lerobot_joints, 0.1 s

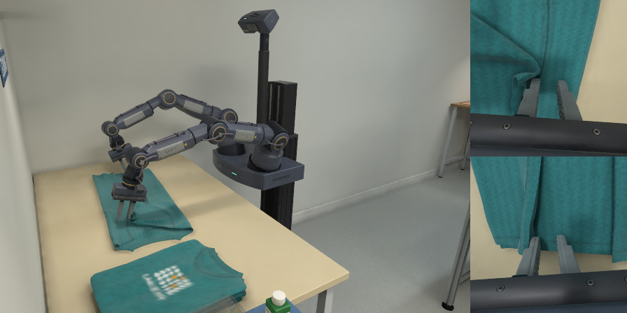R joints 5 65 -2 45 -17 87 97, 594 -256 28, -30 4 -95, 95 -11 -30, 22. L joints -1 77 -14 24 -4 62 -98, 762 214 30, 29 -4 -96, 95 -12 29, 22. Torso joints 478. Base. Camera 1038 1317 625, -54 -78 -32, -83 56 1
{"right_j1.pos": 4.5, "right_j2.pos": 65.3, "right_j3.pos": -2.1, "right_j4.pos": 44.6, "right_j5.pos": -16.6, "right_j6.pos": 86.6, "right_j7.pos": 97.5, "right_grip.pos": 20, "left_j1.pos": -1.4, "left_j2.pos": 76.7, "left_j3.pos": -13.8, "left_j4.pos": 24.0, "left_j5.pos": -4.3, "left_j6.pos": 62.3, "left_j7.pos": -98.2, "left_grip.pos": 20, "t1.pos": 478.5, "forward.pos": 0.0, "left.pos": 0.0, "turn_left.pos": 0.0}

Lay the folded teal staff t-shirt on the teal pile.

{"right_j1.pos": 3.9, "right_j2.pos": 63.2, "right_j3.pos": -2.4, "right_j4.pos": 47.0, "right_j5.pos": -17.4, "right_j6.pos": 80.3, "right_j7.pos": 98.0, "right_grip.pos": 20, "left_j1.pos": -1.2, "left_j2.pos": 77.2, "left_j3.pos": -13.2, "left_j4.pos": 23.0, "left_j5.pos": -4.0, "left_j6.pos": 58.1, "left_j7.pos": -98.5, "left_grip.pos": 20, "t1.pos": 478.5, "forward.pos": 0.0, "left.pos": 0.0, "turn_left.pos": 0.0}
